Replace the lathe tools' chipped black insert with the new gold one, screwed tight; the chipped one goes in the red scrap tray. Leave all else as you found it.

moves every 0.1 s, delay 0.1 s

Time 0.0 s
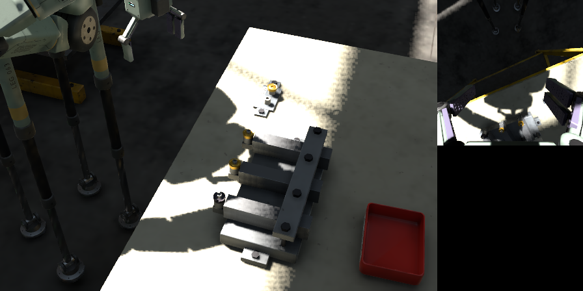C546 R467681497500600500569500573120e391651458

hold
B504499500
B515497500
B530494500
B544491500
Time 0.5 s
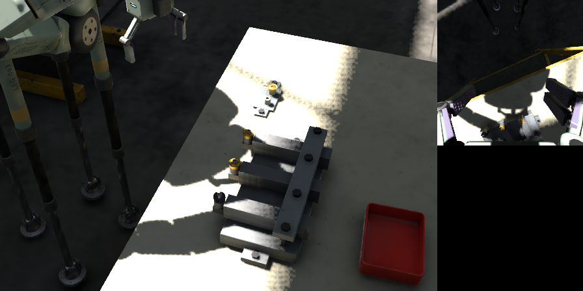C546 R469680494500600499569500573120e393651456

B553489500
B556489500
B556489500
B550490500
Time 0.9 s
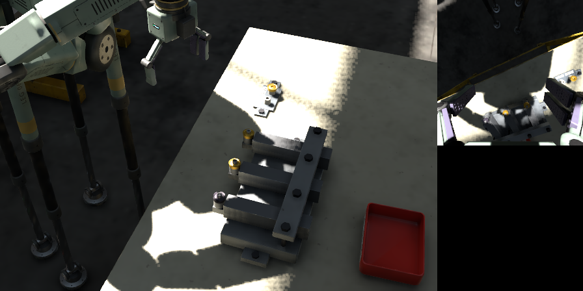C546 R483681474500600500569500573120e405651438

B542491500
B529494500
B515497500
hold
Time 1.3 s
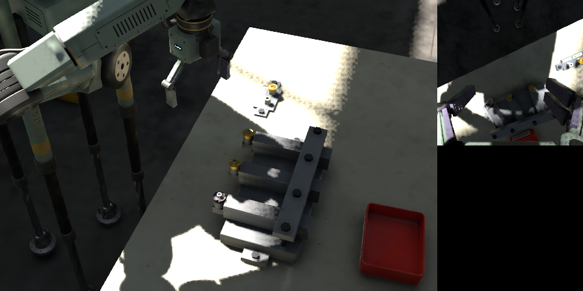C546 R493681460500600500569500573120e416651422

hold
hold
hold
hold
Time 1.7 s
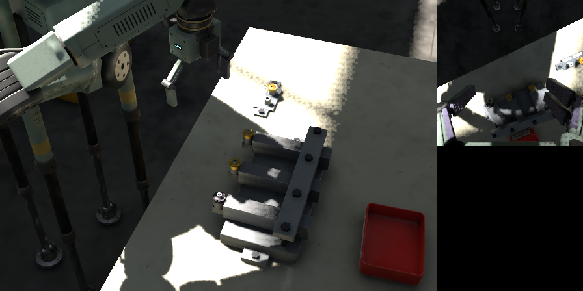C546 R492681461500600500569500573120e417651422

hold
R500500499500507500460
R501500497500515500460
R501500495500527500460
R501500493500538500460e490489510
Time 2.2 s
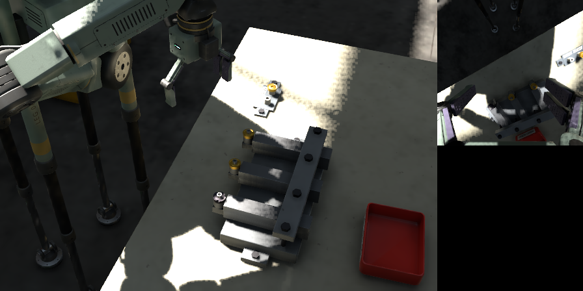C546 R492681460500600500576500565117e415649423

R502500491500543500460e494494506
R503501489500543500460e497500501
R503501487500543500467e499503498
R503501485500543500500e499503498
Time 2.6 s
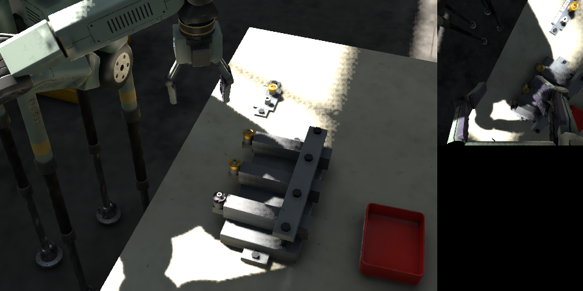C546 R493681456500600500599500510083e412646426

R504502482500543500500e497500501
R504503481500542500500e498502499
R505503480499543500500e499503498
R505505479499544500500e500502499
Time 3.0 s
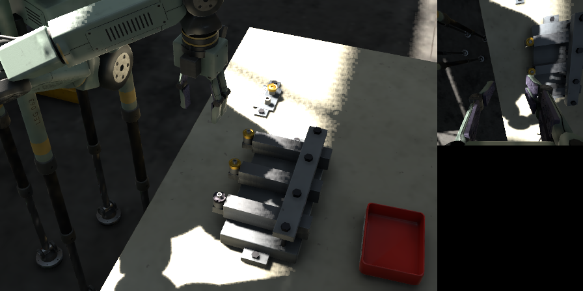C546 R495682449500600500586500448060e412647426

R505505479500543500500e500505497
R505505479500542500500e499500500
R505506479500542500500e500502499
R504506480499543500500e500503498
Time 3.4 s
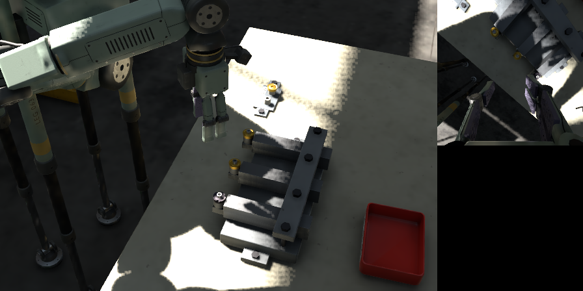C546 R498684440500600501536501407060e412648425

R504507480499544500500e502506496
R504507481499543500500e501502498
R504506482500542500500e502503497
R503505484500542500500e501500499
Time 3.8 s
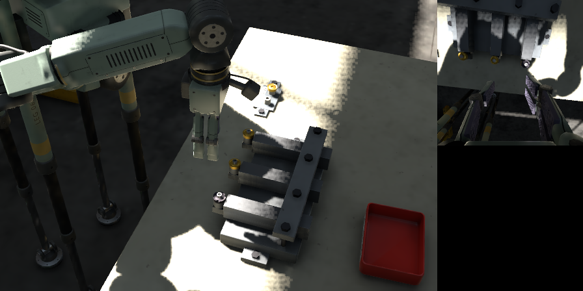C546 R500687431500600500472500404060e413649424

R503506485499543500500e502503498
R503506487499543500500e501501499
R504506488500543500500e502504497
R503505488500543500500e502501499
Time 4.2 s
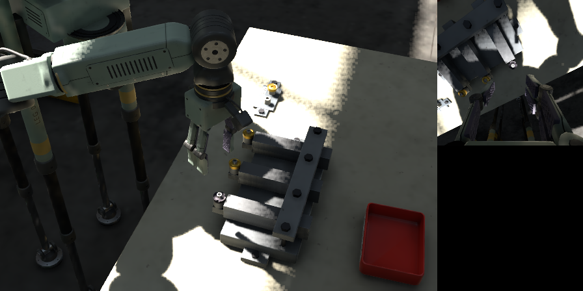C546 R501689424500600500420500440060e414650423

R502505490500542500500e502504498
R502503492499542500500e501501499
R502503493499543500500e502503497
R501503493500544500500e501501499
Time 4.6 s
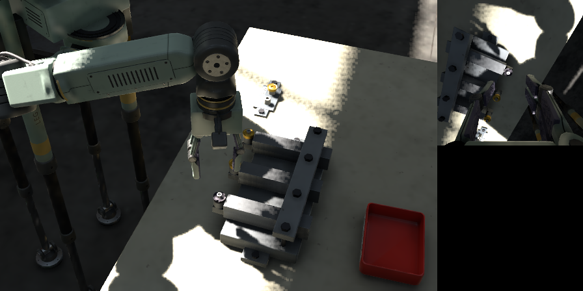C546 R502691420500600500400500500060e415651422

R501503494500544500500e501504498
R501502496500541500500e500498501
R501502497500531500500e500494503
R500501498500521500500e500499501
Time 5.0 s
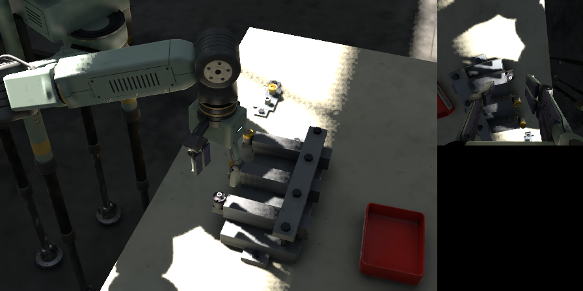C546 R503693417500600500420500560060e415652422

R500500499500510500500
hold
hold
hold
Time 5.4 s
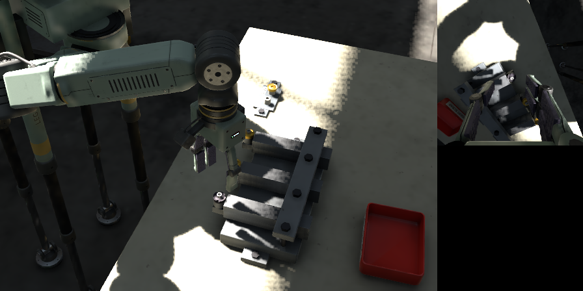C546 R503693417500600500433500574060e415651422

hold
R501508502500500500460
R502517504500500500460
R503525506500501500460
R503527506500501500463e500512494
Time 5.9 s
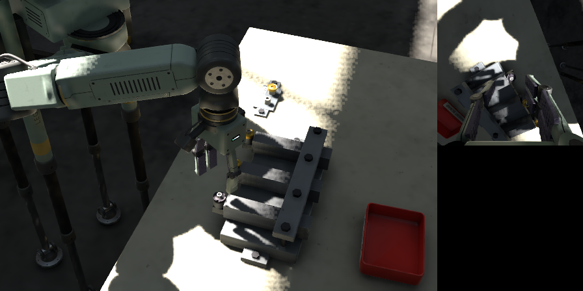C546 R504696418500600500433500574055e415652422

R503522505
R502514503
R501509502
R500506501
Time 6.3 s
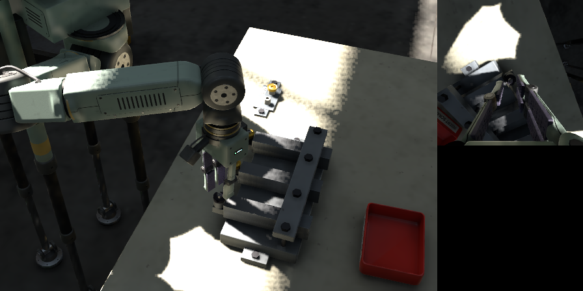C546 R505706420500600500434500575021e415656420

R500505500
R500505500
hold
hold
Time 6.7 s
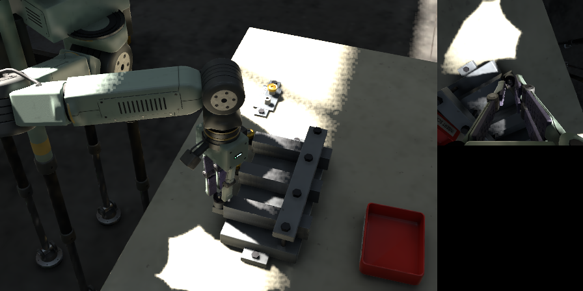C546 R505708420500600500434500575018e415657419

hold
R500500500500500500482
hold
hold
hold
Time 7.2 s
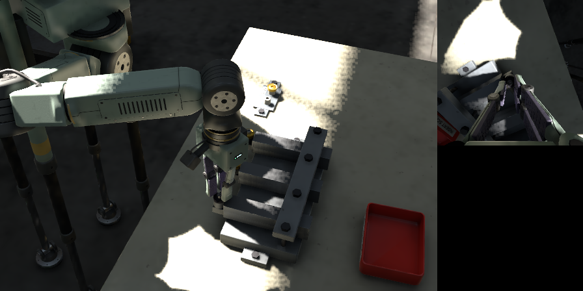C546 R505708420500600500434500575012e415657419

hold
hold
hold
hold
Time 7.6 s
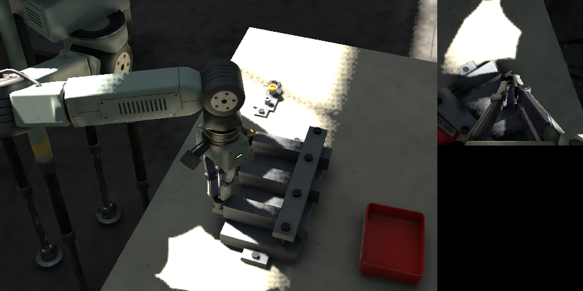C546 R505708420500600500434500575008e415657419

R499500500500494500500
R499500501500483500500
R499500501500468500500
R498500502500453500500
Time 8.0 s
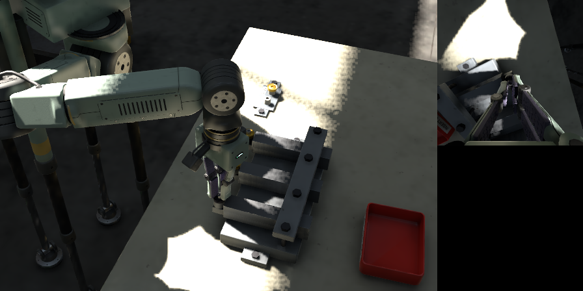C546 R505708420500600500425500566007e415658419

R497500501500444500500
R497500501500442500500
R496500500500442500500e498510497
R496500500500441500500e498502500
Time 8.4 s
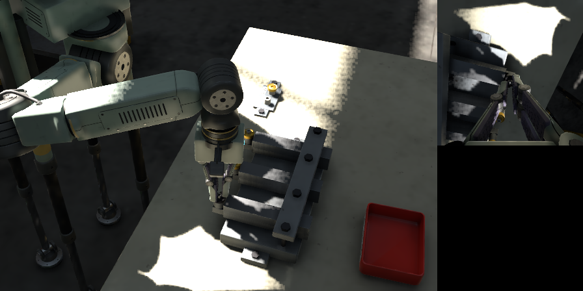C546 R504708420500600500400500495007e415667416

R496500499500441500500e496500501
R497500498500441500500e496495503
R497500498500441500500e499499501
R498500497500440500500e498498501
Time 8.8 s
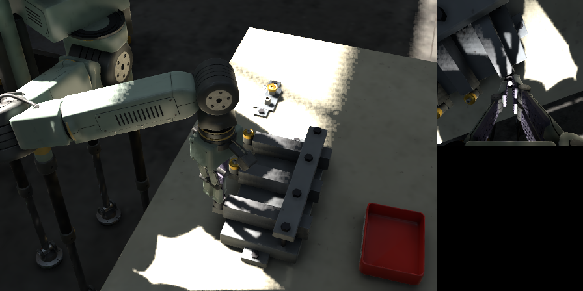C546 R503708420500600500439500420007e414667416

R498500497500442501500e500500500
R499500497500441501500e500499500
R500500497500442500500e502502499
R500500497500440500500e502499500
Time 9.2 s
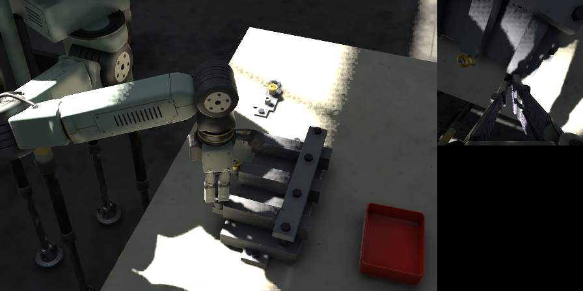C546 R502708419500600500523500403007e414667416

R501500497500442500500e502499500
R502500497500441500500e502498500
R502500498500442500500e503500499
R503500499500440500500e503498500
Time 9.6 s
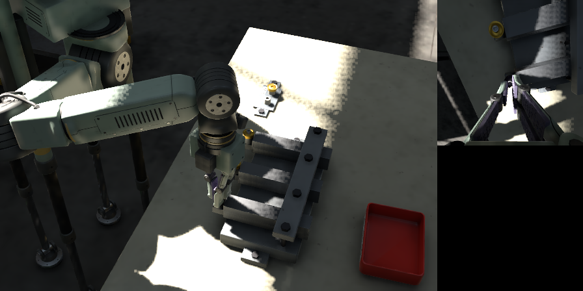C546 R503708418500600500590500455007e415667416

R503500499499440500500e503501499
R503500500499442500500e503498500
R503500500500441500500e503500499
R502500501500441500500e504506497
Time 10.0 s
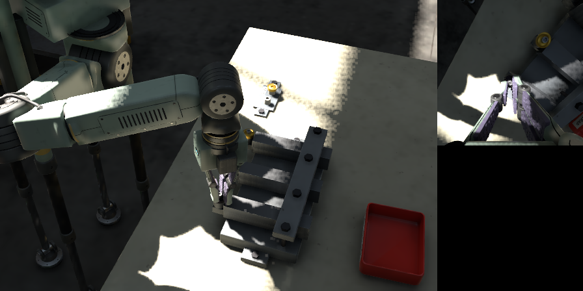C546 R504708418500600500591500541007e416667415

R502500502500442500500e502501499
R502500502500440500500
R501500502500454500500e503508497
R500500501500478500500
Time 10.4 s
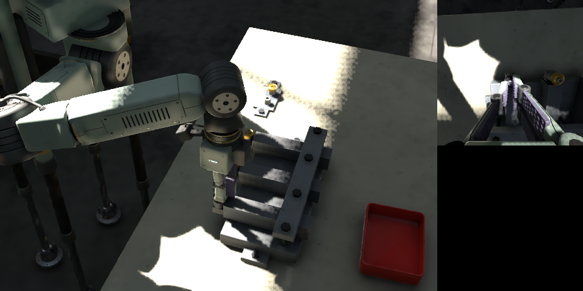C546 R505708419500600500526500597007e417668415

R500500500
hold
R500500500500500500500
R500500500500500500510
R500500500500500500508
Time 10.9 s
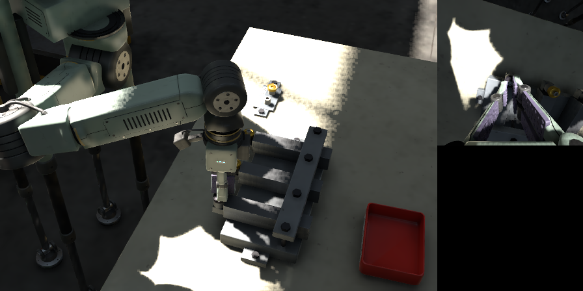C546 R505708419500600500507500600007e418669414

hold
hold
R500500499500509500500
R500500498500526500500
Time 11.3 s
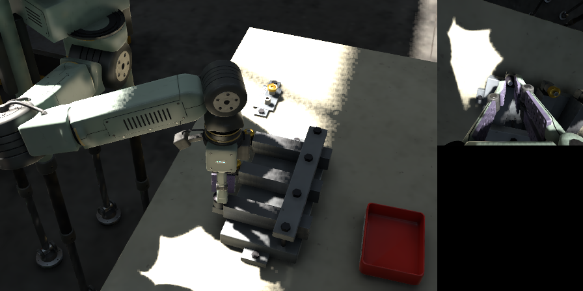C546 R505708419500600500507500600016e418669414

R499500498500542500500
R499500498500553500500
R498500498500558500500
R497500498500559500500e493476511
